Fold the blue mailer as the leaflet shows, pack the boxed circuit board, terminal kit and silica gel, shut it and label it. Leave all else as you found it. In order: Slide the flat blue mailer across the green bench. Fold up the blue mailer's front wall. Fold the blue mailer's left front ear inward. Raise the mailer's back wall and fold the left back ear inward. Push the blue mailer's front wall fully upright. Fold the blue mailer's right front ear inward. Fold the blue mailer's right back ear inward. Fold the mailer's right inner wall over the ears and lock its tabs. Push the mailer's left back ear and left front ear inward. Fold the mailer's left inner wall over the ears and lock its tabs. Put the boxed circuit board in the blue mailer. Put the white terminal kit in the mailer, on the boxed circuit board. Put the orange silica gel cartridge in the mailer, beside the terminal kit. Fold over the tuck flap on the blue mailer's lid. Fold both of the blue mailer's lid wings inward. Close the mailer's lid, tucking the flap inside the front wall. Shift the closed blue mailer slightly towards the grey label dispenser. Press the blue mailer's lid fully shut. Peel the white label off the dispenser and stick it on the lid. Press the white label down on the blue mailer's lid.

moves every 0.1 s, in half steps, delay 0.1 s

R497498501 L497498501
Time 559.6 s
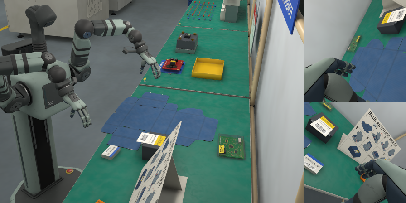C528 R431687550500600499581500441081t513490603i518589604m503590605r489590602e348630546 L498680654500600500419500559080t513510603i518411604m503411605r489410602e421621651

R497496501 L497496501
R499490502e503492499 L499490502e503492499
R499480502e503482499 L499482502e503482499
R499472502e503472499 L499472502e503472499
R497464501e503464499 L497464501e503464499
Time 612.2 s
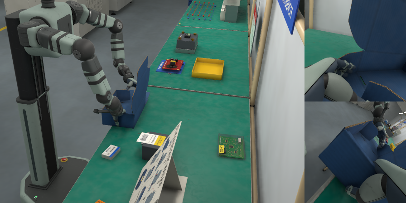C528 R461734619501600501524499597003t513533603i520548604m504549604r490550601e434622584 L475724682481542411402500521080t513510603i518411604m504410605r489410602e447650762

Ri497483492r500497499 L481502418e511522463
L483500423
L487500439
L491502458
L496502489
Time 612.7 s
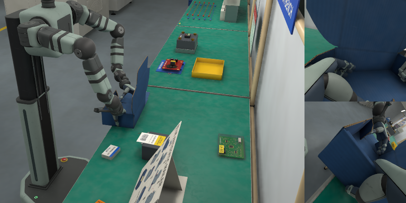C528 R461734619501600500524500597004t513533603i518548604m503549604r490550601e434622585 L471725665481542411402500521080t512510603i518411604m504410605r489410602e450654753

R494520499499500502500 L503500521
L512500559t501501500
L517500586
L520500598
R493520497 L519498591
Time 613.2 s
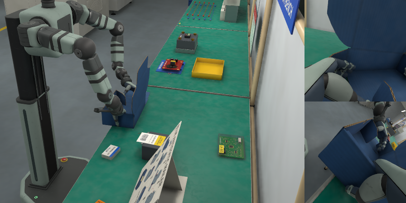C528 R461734619501600500524500597004t513533603i518548604m503549604r490550601e434622585 L474725681481543411402500521080t513511603i518411604m504410605r489410602e447651761

L511498556m499500500
L504500520
Lt499500500
Lt499500500
hold
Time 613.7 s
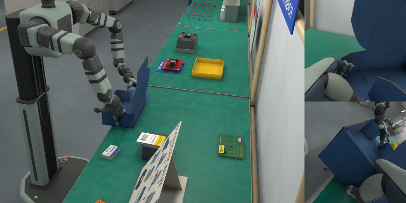C528 R461734619501600500524500597004t513533603i518548604m503549604r490550601e434622585 L476725688481542411402500521080t513511603i518411604m503410605r489410602e446649765

hold
L499500497
L497500496
hold
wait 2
L508500526500504500500
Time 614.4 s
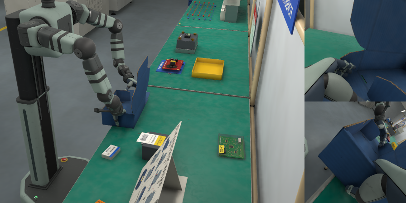C528 R461734619501600500524500597004t513533603i518548604m503549604r490550601e434622585 L476725688481542411402500521080t513511603i518411604m503410605r489410602e446649765

L516500554500508500500
L521500568500510500500
L518498564500508500500
L511500538
L503500512500502500500
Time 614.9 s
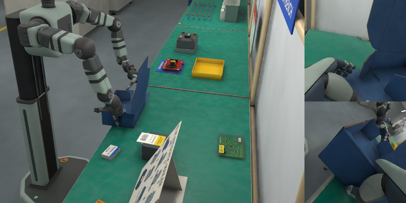C528 R461734619501600500524500597004t513533603i518548604m503549604r490550601e434622585 L480725702476543413404500527080t513511603i518411604m503410605r489410602e444648768

hold
hold
hold
hold
L490500451500494500500e505502494
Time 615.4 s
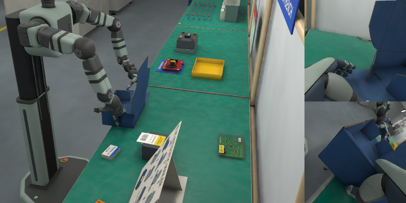C528 R461734619501600500524500597004t513533603i518548604m503549604r490550601e434622585 L480725702475542413404500528080t513511603i518411604m503410605r489410602e444648768

L480500406500488500500
L475500386500490500500
L474500392502494501500
L475502404
L480500417
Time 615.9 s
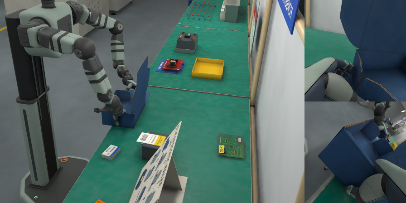C528 R461734619501600500524500597004t513533603i518548604m503549604r490550601e434622585 L474725677482542411402500520080t512511603i518410604m503410605r489410602e448652760

L482500423
L486500431t501499500
L492500461
L499500497
L508500548t501501500
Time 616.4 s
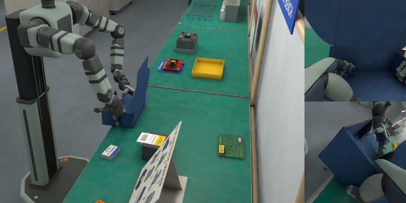C528 R461734619501600500524499597003t513533603i518548604m503549604r490550601e434622585 L471725665481542411402500521080t512509603i518411604m503410605r489410602e451654753

L517500590t501502500e479482552
L521500610
L519500604
L514500564
Lt499500500
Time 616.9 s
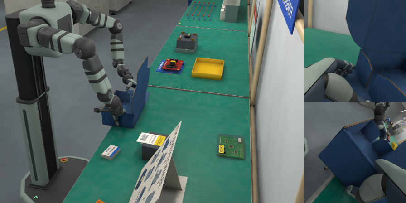C528 R461734619501600500524500597004t513533603i518548604m503549604r490550601e434622585 L476725688481542411402500521080t513511603i518411604m503410605r489410602e446649765

hold
L499500497
hold
hold
L469492527494478517500
L439484557485456535500
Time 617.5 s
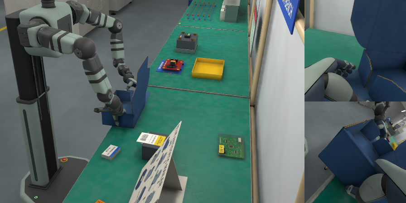C528 R461734619501600500524500597003t513533603i518548604m503549604r490550601e434622585 L476725688482542411402499519080t513511603i518411604m503410605r489410602e444649767

L425482573484446543500
L427480569484444543500
L426480567484446543500
L429484566482448542500
L440502565478450542500
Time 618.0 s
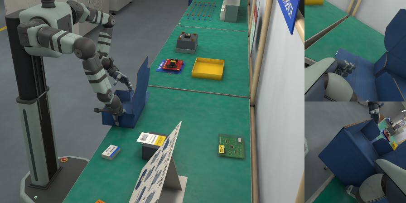C528 R461734619501600500524500597004t513533603i518548604m503549604r490550601e434622585 L458719707515527405412459475080t513511603i518411604m503410605r489410602e429644783

L455526558474454541500
L475552539476464531500
L494566517484476519500e500548478
L520552492491488509500
L537528473
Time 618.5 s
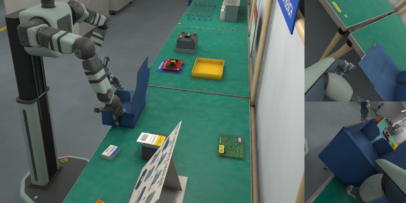C528 R461734619501600500524500597004t513533603i518548604m503549604r490550601e434622585 L451730718539517409439431461080t513511603i518411604m503410605r489410602e426652780

L543504465
L536488471504504497500
L520460481510516485500
L504436491515530469500
L499424488515538459500
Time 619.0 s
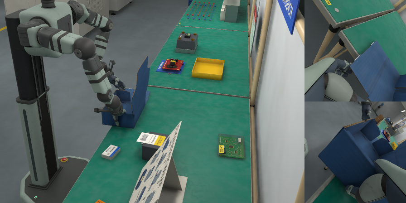C528 R461734619501600500524500597003t513533603i518548604m503549604r490550601e434622585 L459726712533518407432437463080t513511603i518411604m503410605r489410602e429648781

L500424478516544452500
L502430463515546450500
L504438451513548449500
L502450439512548448500
L502462430512548448500i500501500e525496485
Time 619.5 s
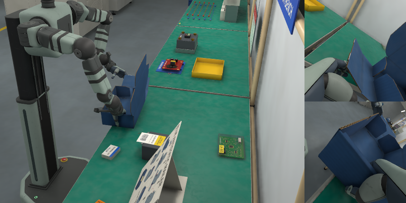C528 R461734619501600501524499597004t513532603i518547604m503548603r490549601e434622584 L458708704504522403402480491080t513511603i517410604m503410605r489410602e431641783

L506476423509548449500
L508488422509550449500
L512498433514548447500
L513506449520546445500i501500500
L513510468525544443500
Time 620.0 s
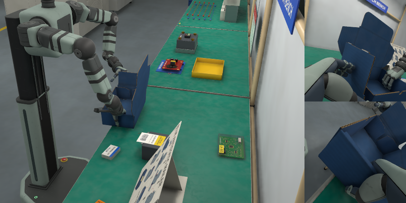C528 R461734619501600500524499597004t513532603i518547604m503548603r490549601e434622585 L459704686477538410410526534080t513511603i517411604m503410605r489410602e442641773

L516510481528542440500m501500500
L518512484527540438500i501501500
L519516483526542437500i500500501
L524520478522544435500i500499500
L525520476516544439500
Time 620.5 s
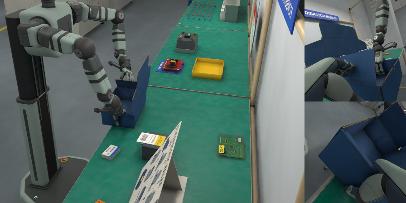C528 R461734619501600500524500597003t513532603i518547604m503548603r490549601e434622585 L464709683479570432455555571080t513511603i518411604m503412605r489410602e452634764

L515514483509528462500m500497500
hold
hold
L499502497
hold
